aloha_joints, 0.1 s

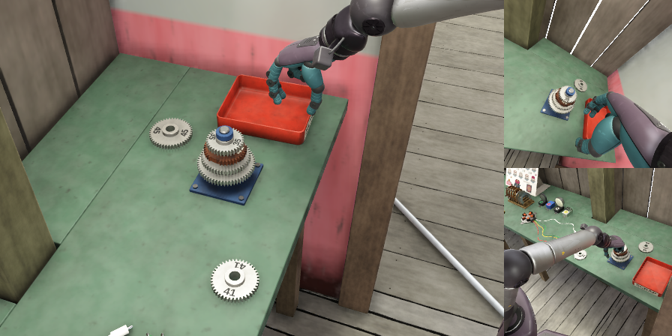R joints 41 33 55 98 -44 29 23, 608 39 205, 1 1 -100, 98 18 1, 48, tips 15 15 125, 24 77 126, 6 79 126, -10 40 66, -21 39 60. Torso joints 702. Camera 89 660 841, 51 -50 -70, -71 -70 -1
[0.710, 0.568, 0.968, 1.703, -0.775, 0.512, 0.409, 0.50, 0.015, 0.015, 0.125, 0.024, 0.077, 0.126, 0.006, 0.079, 0.126, -0.010, 0.040, 0.066, -0.021, 0.039, 0.060, 0.702]

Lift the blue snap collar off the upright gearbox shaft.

[0.465, 0.680, 0.848, 1.493, -0.847, 0.594, 0.498, 0.44, 0.015, 0.019, 0.124, 0.024, 0.074, 0.125, 0.006, 0.075, 0.125, -0.010, 0.040, 0.066, -0.021, 0.039, 0.060, 0.702]
